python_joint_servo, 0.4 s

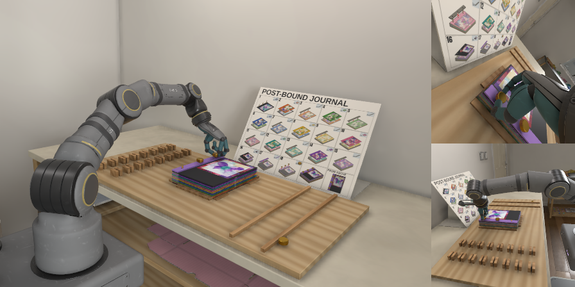R joints -32 56 -34 46 -9 86 96, 598 61 890, 0 0 -100, 10 -100 0, 9, tips 16 24 91, 15 53 92, 5 38 52. Torso joints 440. Base. Camera -265 -634 1254, 75 60 -28, 64 -77 5
arm.servo_j([-0.554, 0.981, -0.597, 0.809, -0.153, 1.499, 1.669])
arm.gripper.move(0.009)
arm.move_thumb(0.016, 0.024, 0.091)
arm.move_index(0.015, 0.053, 0.092)
arm.move_middle(0.005, 0.038, 0.052)
torso.move(0.440)
base.move(0.000, 0.000, 0.000)

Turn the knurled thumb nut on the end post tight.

arm.servo_j([-0.622, 0.611, -0.519, 1.404, -0.311, 0.831, 1.144])
arm.gripper.move(0.015)
arm.move_thumb(0.015, 0.019, 0.091)
arm.move_index(0.015, 0.056, 0.092)
